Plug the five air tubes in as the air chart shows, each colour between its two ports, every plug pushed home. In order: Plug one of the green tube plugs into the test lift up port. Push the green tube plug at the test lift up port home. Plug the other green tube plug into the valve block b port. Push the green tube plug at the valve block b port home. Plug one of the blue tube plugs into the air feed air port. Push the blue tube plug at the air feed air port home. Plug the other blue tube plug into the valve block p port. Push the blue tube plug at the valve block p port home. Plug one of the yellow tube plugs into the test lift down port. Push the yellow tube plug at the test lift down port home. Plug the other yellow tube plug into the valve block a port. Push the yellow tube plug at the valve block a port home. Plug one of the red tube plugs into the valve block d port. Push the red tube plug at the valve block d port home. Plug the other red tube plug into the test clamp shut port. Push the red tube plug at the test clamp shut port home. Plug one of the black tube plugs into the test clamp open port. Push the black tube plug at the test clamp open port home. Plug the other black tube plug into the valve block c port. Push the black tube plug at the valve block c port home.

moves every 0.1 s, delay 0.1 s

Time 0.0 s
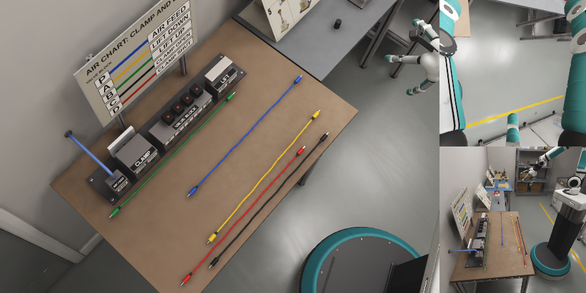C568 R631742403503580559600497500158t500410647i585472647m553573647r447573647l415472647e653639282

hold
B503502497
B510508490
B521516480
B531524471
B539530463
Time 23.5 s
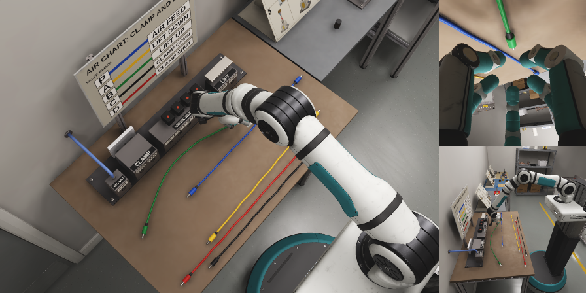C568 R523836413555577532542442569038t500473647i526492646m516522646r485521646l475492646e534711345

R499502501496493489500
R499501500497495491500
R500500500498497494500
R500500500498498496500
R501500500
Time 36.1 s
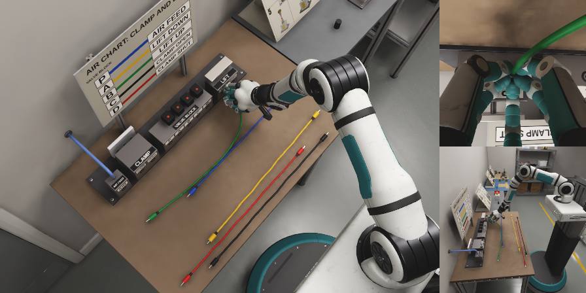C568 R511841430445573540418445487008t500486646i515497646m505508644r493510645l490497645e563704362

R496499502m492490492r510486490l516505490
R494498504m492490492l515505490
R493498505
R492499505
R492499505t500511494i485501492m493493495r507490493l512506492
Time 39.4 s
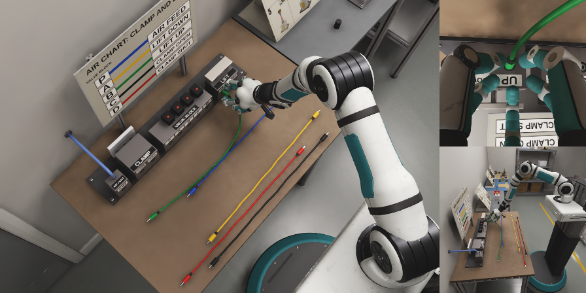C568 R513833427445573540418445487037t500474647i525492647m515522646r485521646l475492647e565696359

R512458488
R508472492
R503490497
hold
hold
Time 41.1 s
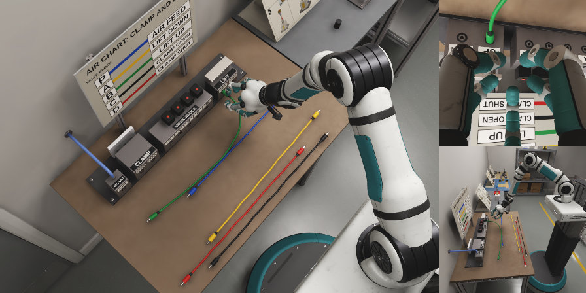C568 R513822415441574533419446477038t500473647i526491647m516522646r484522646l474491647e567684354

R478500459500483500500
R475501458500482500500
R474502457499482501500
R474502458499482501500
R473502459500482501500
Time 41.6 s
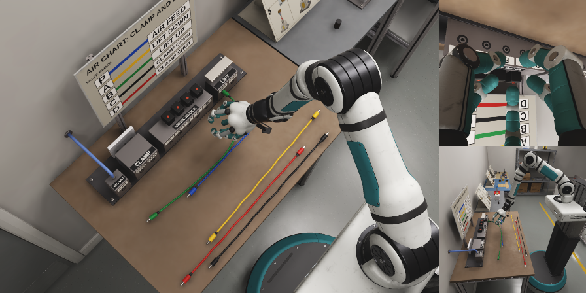C568 R500823392434574512431446453038t500473647i526491647m516522646r484522646l474491647e560682350

R472502459500482501500
R471503459500482502500
R470504460500482502500
R470504461499482502500
R470505461499483502500
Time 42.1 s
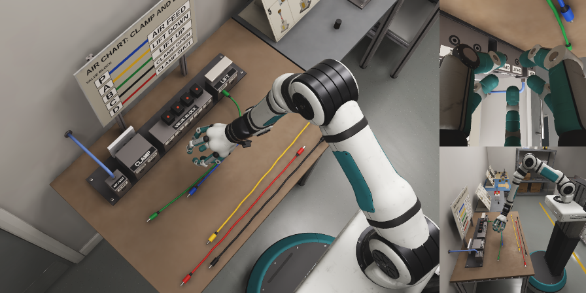C568 R481825367432572487454444431038t500473647i526491647m516522646r484522646l474491647e548686345

R470506461499483502500
R470507461499483502500
R469509462499483502500
R470511462499484502500
R471512464499485502500
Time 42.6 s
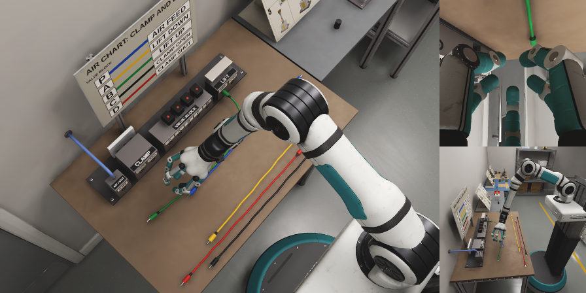C568 R466830348437570467477442422038t500473647i526491647m516522646r484522646l474491647e537692340

R476513469499487502500
R481513475499490501500
R488510482500493501500
R493508489500496501500
R497504495500498501500
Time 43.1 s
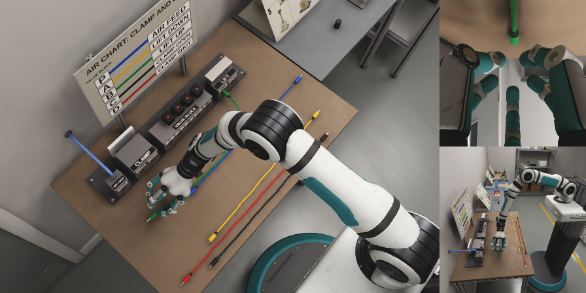C568 R454837333443568454494441419038t500473647i526491647m516522646r484522646l474491647e527703334

hold
R502498500500500500500
hold
R501500500
R499505499
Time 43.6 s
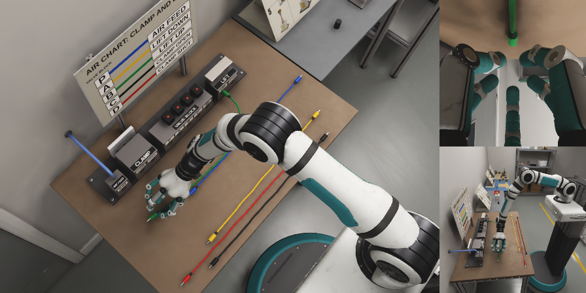C568 R454838332444568454495441419038t500473647i526491647m516522646r484522646l474491647e527704334

R498511497
R497515496
R497517497
R499513498
R500508499t500502500i498501500m500499500r501499500l502501500
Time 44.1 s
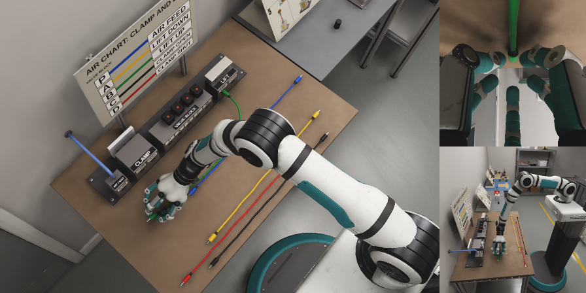C568 R452845331444568453495441419038t500473647i526491647m516522646r484522646l474491647e525710333

R500505499t500501500i499501500m501500500r500499500l501501500
R500503499t500504499i494502498m497496499r503495498l506502498
R500502498t500501500i499500500m500500501r501499500l501500500
R499502498t500504500i496501500m498497500r502497500l504501500
R499502499t500504501i497501501m498497501r502498501l503501501
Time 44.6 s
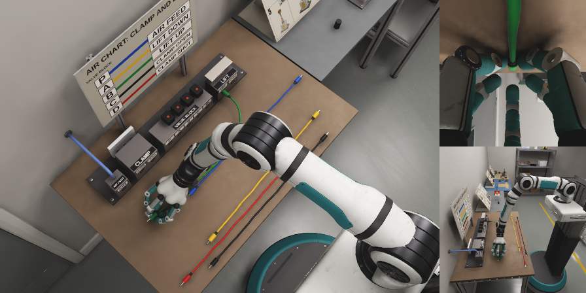C568 R451848330444568453495441419033t500476646i522493646m515520646r486519646l478493646e524713333

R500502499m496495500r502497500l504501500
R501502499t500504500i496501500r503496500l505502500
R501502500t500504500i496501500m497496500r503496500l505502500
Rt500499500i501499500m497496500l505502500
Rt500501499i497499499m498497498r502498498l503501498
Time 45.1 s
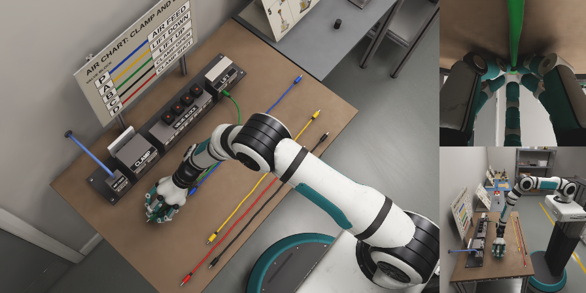C568 R451849330444568454495441419020t500484646i517497646m511515647r489515647l483495647e523715333

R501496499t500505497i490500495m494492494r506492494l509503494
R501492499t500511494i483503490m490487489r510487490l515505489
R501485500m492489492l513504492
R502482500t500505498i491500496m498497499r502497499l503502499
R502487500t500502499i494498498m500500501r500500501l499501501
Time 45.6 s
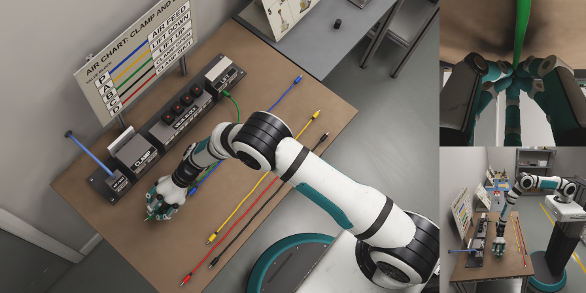C568 R451844330444568454495441419006t500487644i514499644m506507642r494508642l492496642e524710332

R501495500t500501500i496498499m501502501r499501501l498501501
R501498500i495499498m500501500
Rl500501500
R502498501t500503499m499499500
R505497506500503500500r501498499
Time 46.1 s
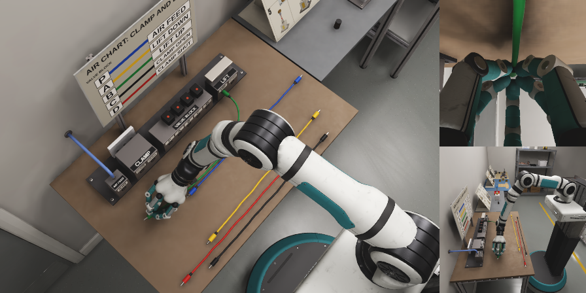C568 R451843330444568454495441419010t500485645i514498645m507510643r493510644l490496643e524709332

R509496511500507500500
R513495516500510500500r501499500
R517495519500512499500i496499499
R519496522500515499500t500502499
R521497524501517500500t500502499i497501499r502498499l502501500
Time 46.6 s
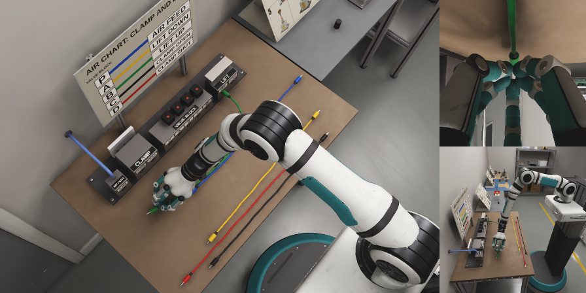C568 R458841340436569466478441422009t500487645i512496644m507510644r493510644l490497643e529704336

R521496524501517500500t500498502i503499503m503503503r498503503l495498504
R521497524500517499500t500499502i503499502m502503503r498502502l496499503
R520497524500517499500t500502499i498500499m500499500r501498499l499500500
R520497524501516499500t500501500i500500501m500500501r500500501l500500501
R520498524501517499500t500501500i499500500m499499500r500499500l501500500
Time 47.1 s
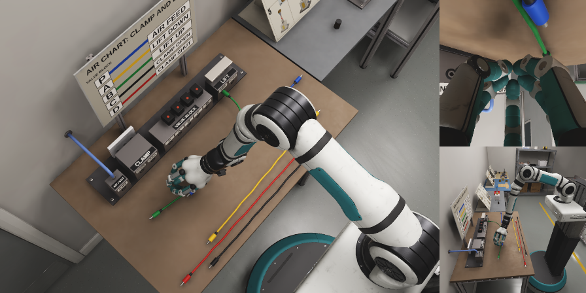C568 R467840352430570486456442431011t500487646i513496645m508511646r492511645l488496645e533699339

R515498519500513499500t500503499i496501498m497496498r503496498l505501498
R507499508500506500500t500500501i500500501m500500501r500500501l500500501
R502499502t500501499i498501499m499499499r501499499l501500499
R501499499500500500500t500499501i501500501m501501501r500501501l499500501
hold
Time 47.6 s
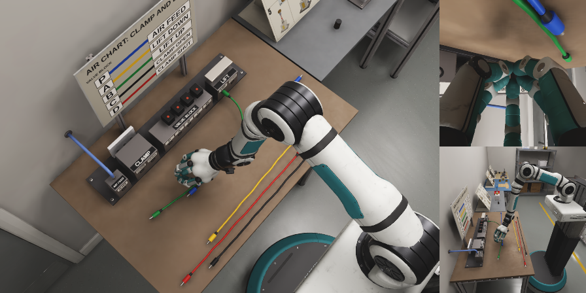C568 R472840359429571497446443439010t500487646i512496646m507510646r492511646l488496646e536697341

hold
R499496496500497500500t500497500i503499500m502503500r498502500l497499500
R496494492500494500500t500493500i506498500m504505500r496505500l493498500
R493492488500491501500t500490500i509497500m506508500r494508500l490497500
R490491485500488501500t500489499i511496500m507509500r493509500l489496500
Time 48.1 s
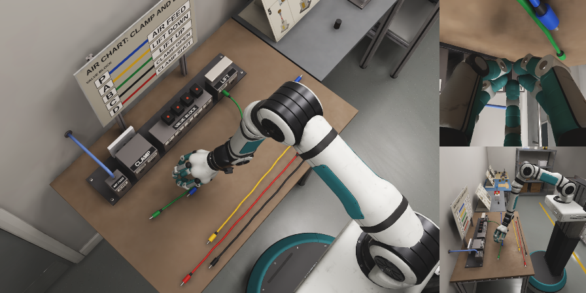C568 R470838355430570491451443434021t500481647i517494646m511515646r489515646l483495646e536696340

R488491482500486501500t500492499
R487493480500485501500t500496500
R487496480499485501500
R488498480499484501500
R488500480499484501500
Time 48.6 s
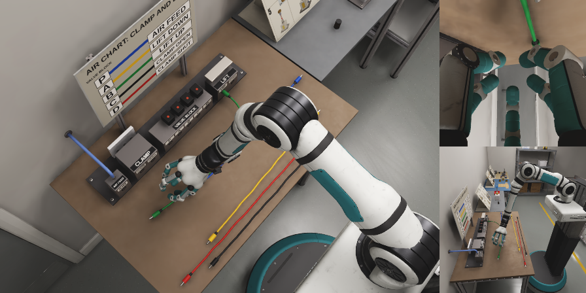C568 R463835345433569473470442425037t500473647i525492646m516521646r484521646l475492646e533696338

R488502480500485501500
R490503482500487501500
R492503486499489501500
R495502490499492500500
R497501493500495500500
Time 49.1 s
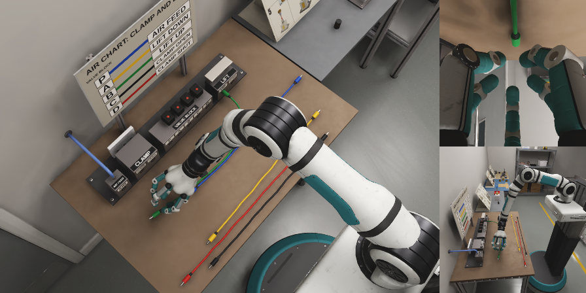C568 R457837336441568457490441420038t500473647i525491646m516522646r484521646l475492646e529701335

R499500497
R500500499500499501500
R501499500
hold
hold
hold
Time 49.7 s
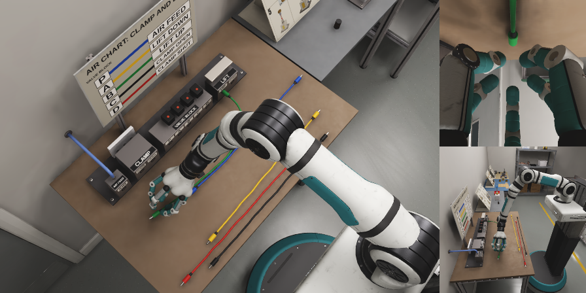C568 R456837334442568455493441420038t500473647i525491646m516522646r484521646l475492646e528703335

hold
R501499501
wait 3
R500505498
R498511497
R497516497
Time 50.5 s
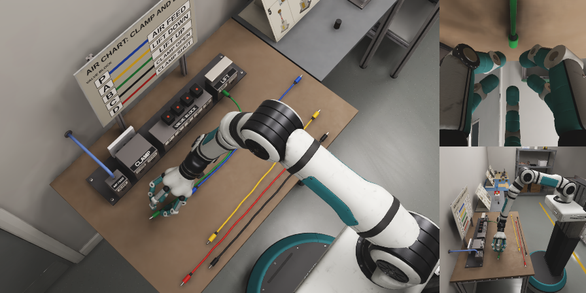C568 R456839334442568455493441420038t500473647i525491646m516522646r484521646l475492646e528704335

R497517497500500500500
R498513498
R500508499t500502500i499501500m499499500r501499500l501501500
R501505499
R500504499t500506498i493503497m495494497r505494497l507502497
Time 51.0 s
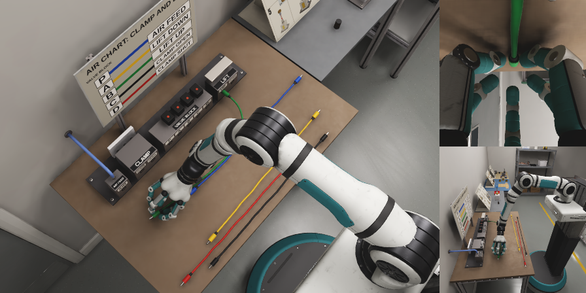C568 R454847333442568455493441420037t500474647i525492646m516521646r485521646l475492646e525711335

R499502498t500503500i498501500m499499500r501498500l502500500
R498502497t500504501i497501501m498497501r502497501l503501501
R499502498t500503501i499500502l501501502
R501502500t500505500i497501501m498497501r502497501l503501501
R501502500t500505500i496501500m497496500r503496500l505502500
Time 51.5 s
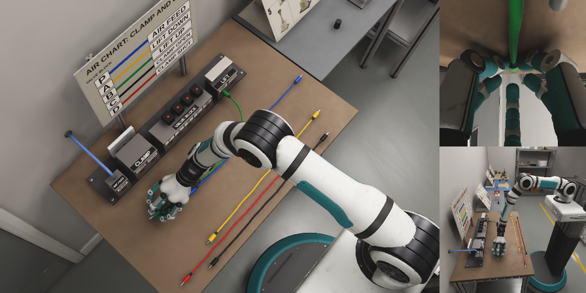C568 R453849332443568455493441420026t500481647i520495646m513517647r487517647l479493647e525713334

R501502500t500504500i496500500m496495499r504495499l506502499
Rt500501500i500498500m498497499r502497499l504501499
R501499500t500504497i493500496m495494495r505493495l508502495
R501496500t500509494i485502491m492489491r509488491l513504491
R501492500t500513492i481503489m489485489r511485489l517506489
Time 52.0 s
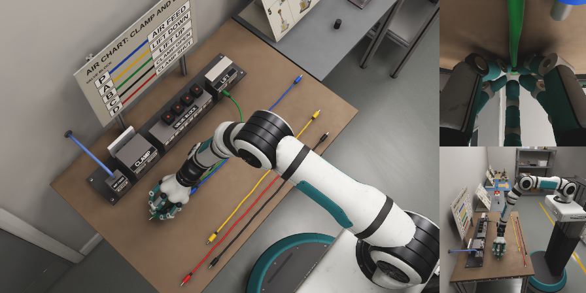C568 R453849332443568455493441420012t500485646i516497645m508511644r492511644l487496644e524714334

R502485500t500508496i488501494m495493496r505493496l508503496
R502481500t500503499i493499498m499500501r501499500l500501501
R501486500t500504498i491499496m498498499r502498498l502502499
Rt500504498i493499497m498499499r501499499l501502499
Ri492499497l502502499
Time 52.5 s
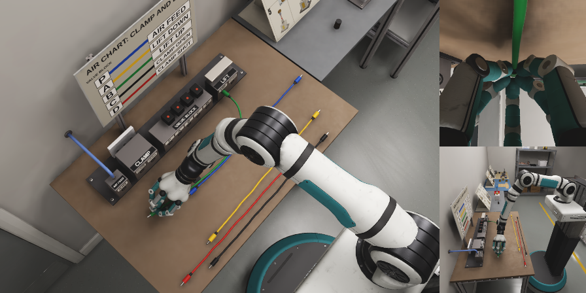C568 R453843332442568455493441420007t500487645i515498645m507508643r494508643l490496643e525708334

Rr502498499
R502499501t500504498i493499497m499499499r502498499l502501499
R506497505500503500500t500503499m499499500l501501500
R510496511500507499500i494498498m499500500r501499500l500501500
R514495517500511499500
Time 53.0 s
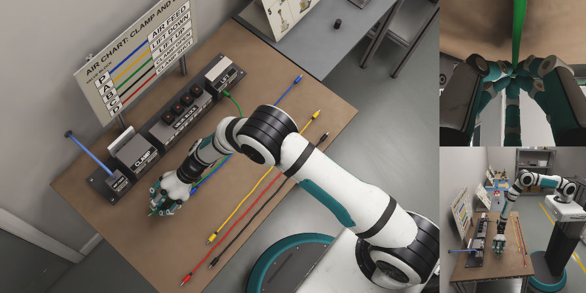C568 R454842334441568457490441420008t500487645i516499645m507509643r494509644l490496643e526708334

R517495521501514500500m499500500
R520495524501516500500t500503499i494498498r501499499
R521496525500518499500
R522497526500518499500
R522497526501518499500
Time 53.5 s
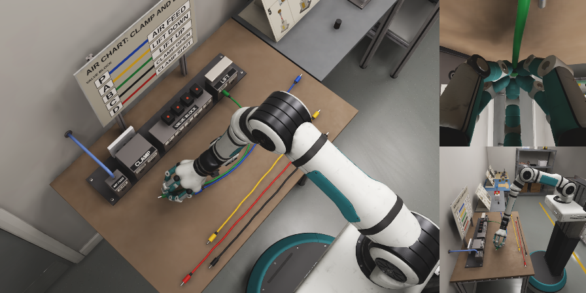C568 R465841348432570478464442427009t500487646i516498646m507510644r493509644l489496644e533701339

R521497526501518499500l501501500
R521497525500518499500
R520497525500518499500
R520498526500519499500
R519498525500519499500
